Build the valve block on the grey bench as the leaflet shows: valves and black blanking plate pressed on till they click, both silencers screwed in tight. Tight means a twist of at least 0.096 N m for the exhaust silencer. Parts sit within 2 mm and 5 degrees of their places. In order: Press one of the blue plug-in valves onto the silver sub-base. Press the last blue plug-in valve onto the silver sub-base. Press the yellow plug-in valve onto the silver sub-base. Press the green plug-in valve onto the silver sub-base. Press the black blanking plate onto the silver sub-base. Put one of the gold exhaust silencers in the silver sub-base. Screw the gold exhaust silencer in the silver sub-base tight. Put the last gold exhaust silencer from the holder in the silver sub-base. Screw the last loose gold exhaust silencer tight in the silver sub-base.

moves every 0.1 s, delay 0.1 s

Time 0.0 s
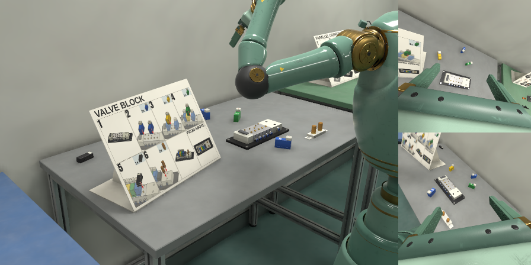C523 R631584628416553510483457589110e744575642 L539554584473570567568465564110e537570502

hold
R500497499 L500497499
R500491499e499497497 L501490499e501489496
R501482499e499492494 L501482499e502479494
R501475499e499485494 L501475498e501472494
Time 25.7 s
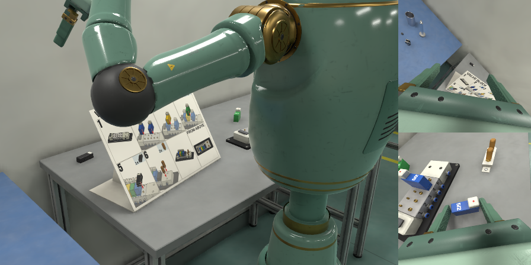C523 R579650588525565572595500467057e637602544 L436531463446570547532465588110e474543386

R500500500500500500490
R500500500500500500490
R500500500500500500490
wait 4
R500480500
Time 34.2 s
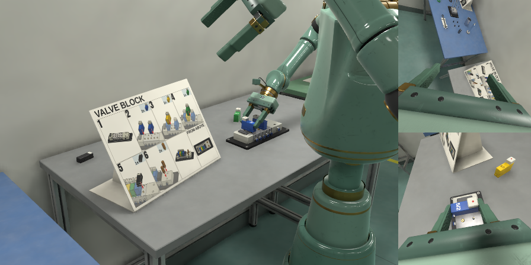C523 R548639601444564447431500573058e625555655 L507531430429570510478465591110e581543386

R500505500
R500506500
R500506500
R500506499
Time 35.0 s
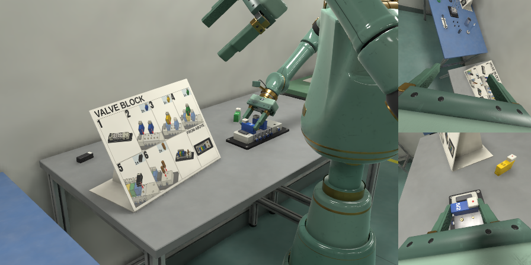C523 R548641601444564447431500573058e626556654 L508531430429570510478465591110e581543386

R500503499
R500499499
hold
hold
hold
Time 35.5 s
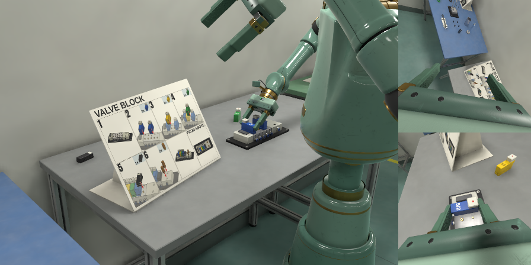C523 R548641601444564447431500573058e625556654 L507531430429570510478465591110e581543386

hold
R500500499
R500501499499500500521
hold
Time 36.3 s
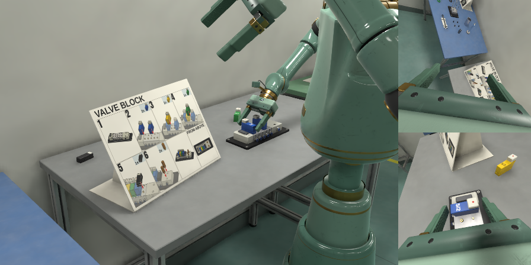C523 R548642600444564447431500572079e625557654 L507531430429570510478465591110e581543386

hold
R500477500
R498458500
R489464501500498500500
R478482502500495500500
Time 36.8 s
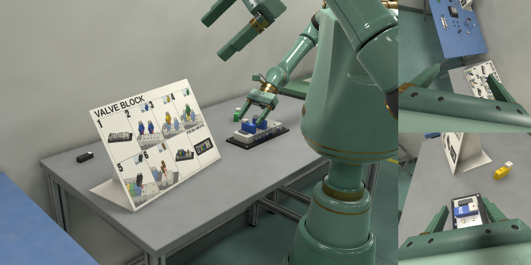C523 R546630600445564446430500572079e623546658 L507531430429570510478465591110e581543386

R472491503501494499500
R468495504501494498500
R458499505501491498500
R449503507502488499500
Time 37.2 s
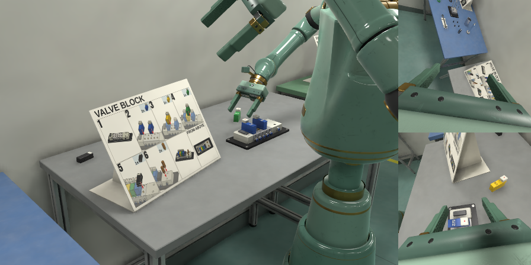C523 R535628602451565443425501566079e615552656 L507531430429570510478465591110e581543386

R445505508503488499500
R445506507503488498500
R446508507503488498500
R451511506503488499500
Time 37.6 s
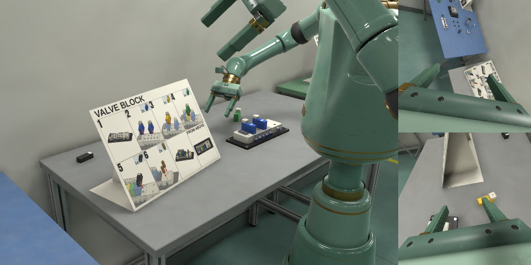C523 R509631605465568436413500549079e595564648 L507531430429570510478465591110e581543386

R463518504503491499500
R478520503502494499500
R492513502
R499505501
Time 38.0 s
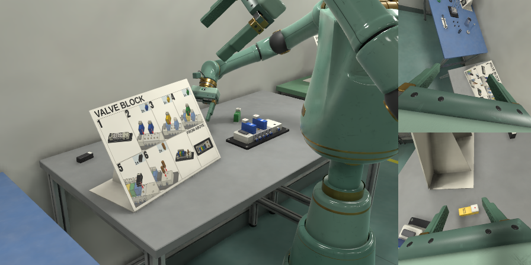C523 R498637606472570434408501539079e579569639 L507531430429570510478465591110e581543386

hold
hold
hold
R501514501500501500500
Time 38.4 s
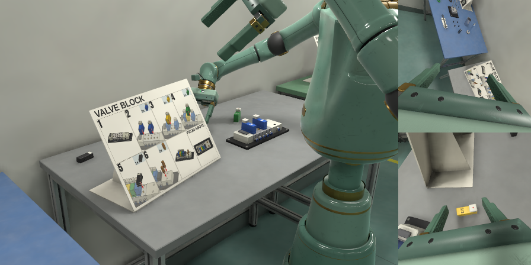C523 R498637606472570435408500540079e580569639 L507531430429570510478465591110e581543386

R502527501500501500494
R503527500500501500500
R501517500501501500495
R501510500
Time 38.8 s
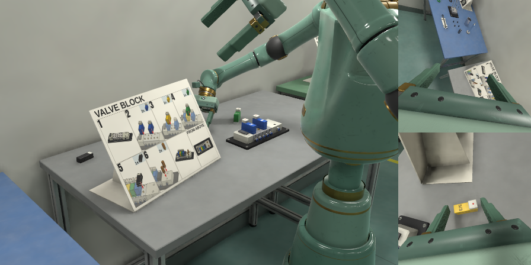C523 R498647607471571435409500541068e578574634 L507531430429570510478465591110e581543386

R500506499
hold
hold
hold
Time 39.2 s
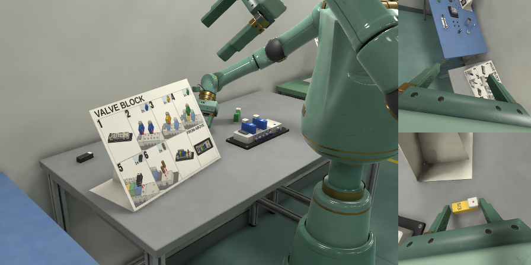C523 R498649606471571436409500541068e577574633 L507531430429570510478465591110e581543386

R500500501500500500460
R500500501500500500460
R500499500500500500460
R501499499500500500490
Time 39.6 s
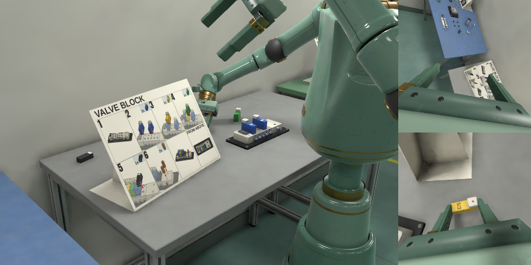C523 R498649607471571436409500541057e577574633 L507531430429570510478465591110e581543386

R501499500500500500490
R501500500500500500490
hold
hold
R500499500
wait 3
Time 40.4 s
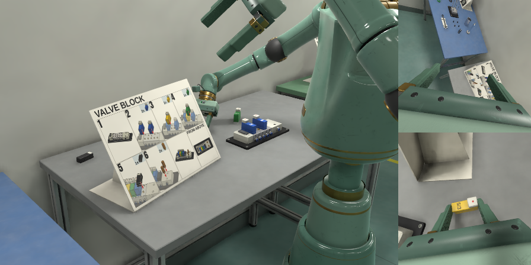C523 R498649607471571436409500541057e577574633 L507531430429570510478465591110e581543386

hold
R500489500
R500477500
R500464500
R500459500
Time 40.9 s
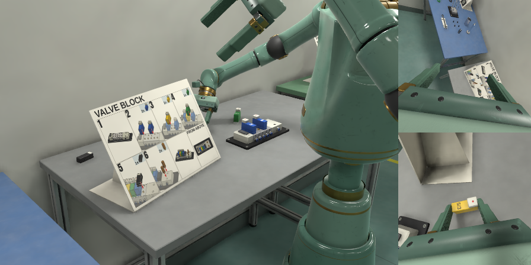C523 R498640607471571436409500541057e580570638 L507531430429570510478465591110e581543386

R500471500
hold
hold
R500500500499500501500
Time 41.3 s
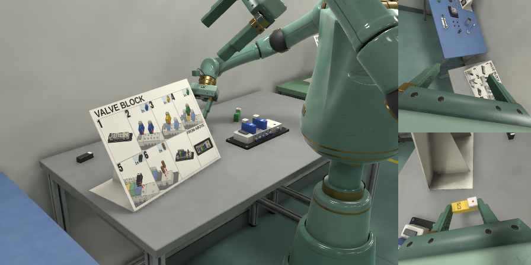C523 R498633607471571436409500541057e582567641 L507531430429570510478465591110e581543386

hold
R501499500
hold
R503497500
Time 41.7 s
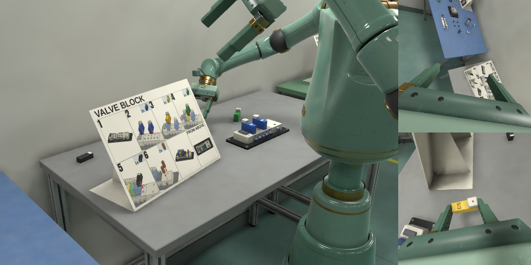C523 R498633607471570435409500541057e582567641 L507531430429570510478465591110e581543386

R515487500500504500500
R529476500500508500500
R543477500500509500500
R549484498499509500500
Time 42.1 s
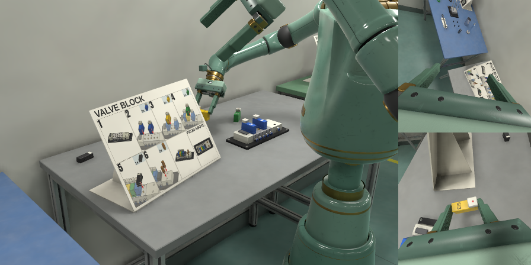C523 R509626607465571439413499549057e595561650 L507531430429570510478465591110e581543386

R551489497499509500500
R552491498499509499500
R553492498499510499500
R553492498499510500500
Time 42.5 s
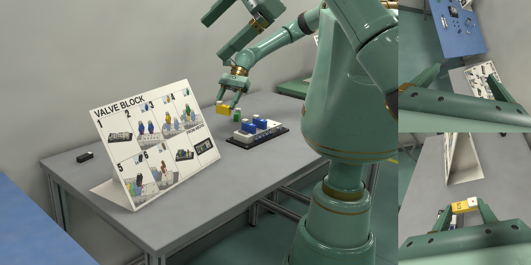C523 R533622606456571445422500563057e614548658 L507531430429570510478465591110e581543386

R551495498499509500500
R549499498500508500500
R538507499500507500500
R524514499500504499500
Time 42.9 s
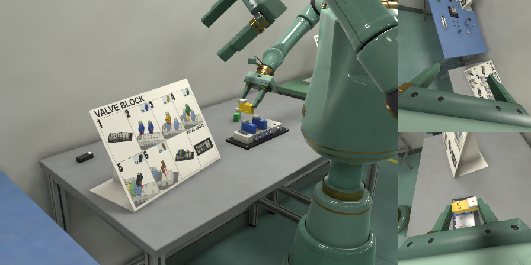C523 R550622605450570450430500571057e623533659 L507531430429570510478465591110e581543386

R511512500500502499500
hold
hold
hold
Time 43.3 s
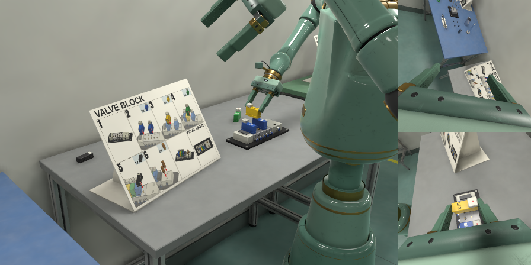C523 R553625605449571451431501572057e623534659 L507531430429570510478465591110e581543386

R500502500
R501507500500500501500
R501516500
R501524500
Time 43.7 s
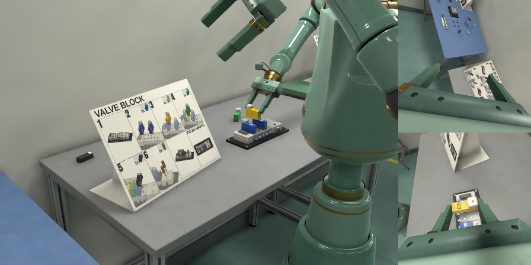C523 R553629605449571451431500572057e623536659 L507531430429570510478465591110e581543386

R501526500
R501521501e501519496
R502512501e499510498 Le500500501
R501504501e500502499
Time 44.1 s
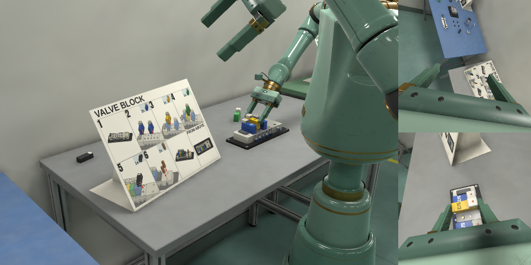C523 R554637605449571451431500572057e623545658 L507531430429570510478465591110e581543386

Re499499499
Re498499500
Re498499500
hold
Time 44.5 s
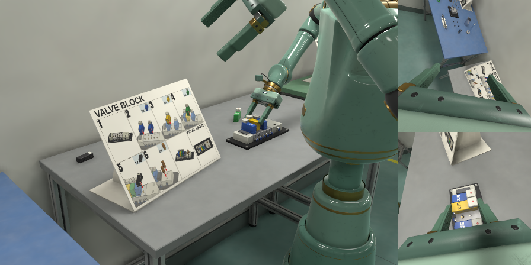C523 R553637605449571451431500572057e623544658 L507531430429570510478465591110e581543386

hold
R500499499499499500500
R499500498
R499503499
R499505499
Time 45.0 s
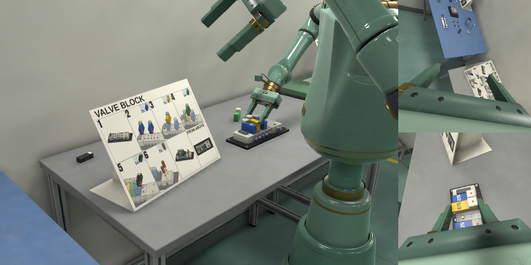C523 R553638605449570450430501572057e623545658 L507531430429570510478465591110e581543386

R500506500
R501506500
R500507499
R500506499
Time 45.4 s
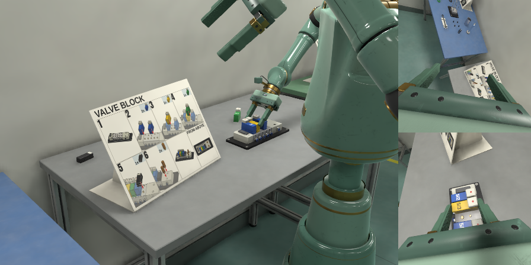C523 R553640605449570450430501572057e623547657 L507531430429570510478465591110e581543386

R500506499
hold
hold
R500503500
R500500500
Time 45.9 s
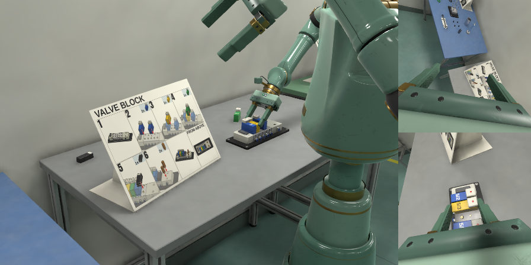C523 R553640605449570450430501572057e623547657 L508531430429570510478465591110e581543386

R500499500
hold
hold
R500501500
R500502500500500500521
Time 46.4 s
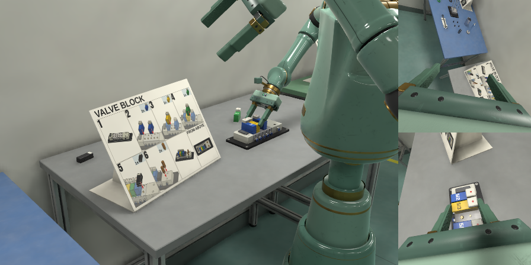C523 R553640605449570450430501572057e623547657 L507531430429570510478465591110e581543386

hold
hold
hold
hold
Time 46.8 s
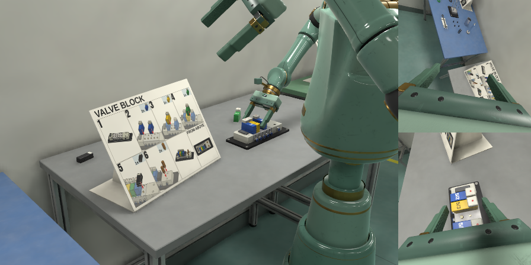C523 R553640605449570450430501572078e623548657 L507531430429570510478465591110e581543386

hold
R500482500
R499466500
R496469506501502499500
R493483510502505497500
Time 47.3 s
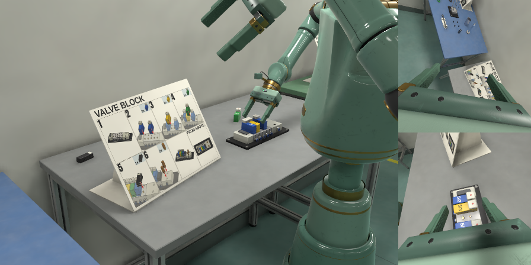C523 R553632606449570450431501572078e623539659 L507531430429570510478465591110e581543386

R491490513503506496500
R490493515504506496500
R488496521505510494500
R483496528507514492500
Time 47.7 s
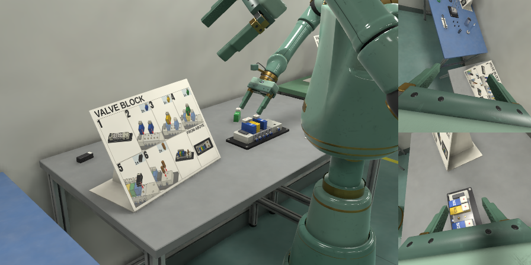C523 R549628612449575458437501577078e622535659 L507531430429570510478465591110e582543387

R481498531507515491500
R482500532506515490500
R482500532506515490500
R483500531505515489500
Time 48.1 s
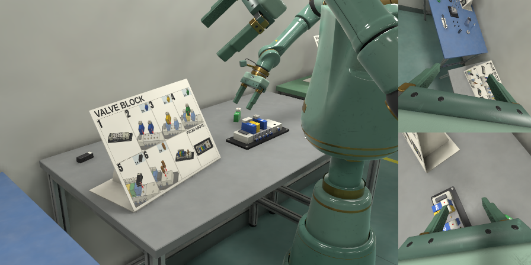C523 R540628626454586478457501590078e620537659 L507531430429570510478465591110e582543387

R484500530504515489500
R485500530504515489500
R487501531504515489500
R489501532503515489500
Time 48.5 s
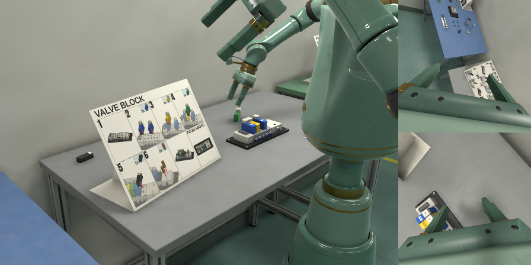C523 R534628639466594492478501598078e615542658 L507531430429570510478465591110e582543387

R493501532502515489500
R498501532502515488500
R509501528501515488500
R520503523501515489500
